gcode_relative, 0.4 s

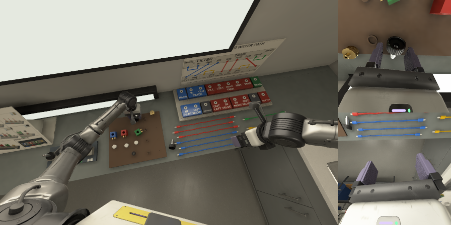R 370 -269 331, 7 5 -100, 52 -85 -1, 94. L 444 289 46, -20 -6 -98, -27 96 0, 53. Base. Head 12 69. Camera 215 12 836, 36 8 -93, 21 -98 0

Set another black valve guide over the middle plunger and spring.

T2 G91 G1 X-0.1 Y0.1 Z-10.2
